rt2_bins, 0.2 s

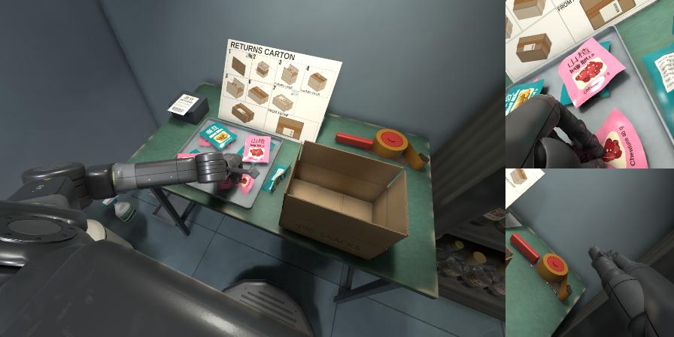R 425 -362 1041, 27 7 -96, 93 25 28, 30, tips 56 104 75, 27 144 97, 4 154 102, -17 145 98, -40 123 85. L 425 236 780, 2 -7 -100, -98 -19 0, 9, tips 16 -36 124, 22 -51 126, 4 -69 124, -12 -54 122, -28 -57 109. Base. Head 22 53. Camera 69 27 1401, 54 23 -81, 38 -92 -1

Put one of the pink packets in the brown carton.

0 128 128 128 128 128 128 176 128 128 128 128 128 128 128 128 128 128 128 128 128 128 128 128 128 128 128 128 128 255 128 128 128 128 128 128 128 128 128 128 128 128 128 128 128 128 128 128 128 128
